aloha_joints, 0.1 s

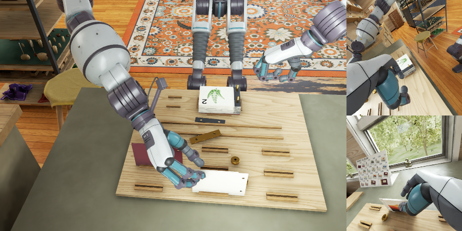R joints 118 37 -104 75 -65 16 -142, 958 -57 120, 0 77 -64, 100 -1 -1, 20, tips 21 38 153, 30 78 155, 6 78 154. L joints 126 62 -103 115 115 -53 -48, 606 170 123, 0 0 -100, 1 100 0, 13, tips 24 -35 133, 26 -82 135, 9 -55 93. Torso joints 368. Base. Camera 1431 -30 772, -71 -11 -70, -11 99 -5
[2.202, 1.075, -1.803, 2.014, 2.006, -0.918, -0.844, 0.11, 0.024, -0.035, 0.133, 0.026, -0.082, 0.135, 0.009, -0.055, 0.093, 2.059, 0.646, -1.818, 1.306, -1.142, 0.272, -2.485, 0.17, 0.021, 0.038, 0.153, 0.030, 0.078, 0.155, 0.006, 0.078, 0.154, 0.368, 0.000, 0.000, 0.000]

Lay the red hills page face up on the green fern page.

[2.202, 1.076, -1.803, 2.015, 2.006, -0.918, -0.843, 0.11, 0.024, -0.034, 0.133, 0.026, -0.082, 0.135, 0.008, -0.054, 0.092, 2.030, 0.642, -1.805, 1.296, -1.146, 0.260, -2.501, 0.17, 0.021, 0.038, 0.153, 0.030, 0.078, 0.155, 0.006, 0.078, 0.154, 0.368, 0.000, 0.000, 0.000]
